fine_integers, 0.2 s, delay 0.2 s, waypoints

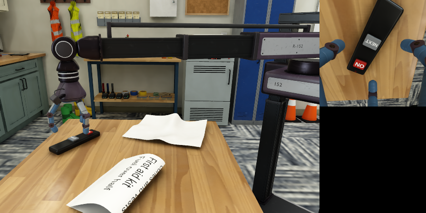R 862 -422 959, 0 0 -100, 18 -98 0, 100, tips 0 -58 146, 50 29 147, -51 29 147. Camera 1148 289 1260, -65 -69 -31, -73 68 1
86243,-42224,95876,-31263,-2844,29,10034,0,-5791,14644,5029,2891,14659,-5072,2935,14677

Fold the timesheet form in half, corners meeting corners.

82532,-39754,95850,-31320,-2913,-26,10066,0,-5800,14640,5018,2870,14657,-5112,2969,14685
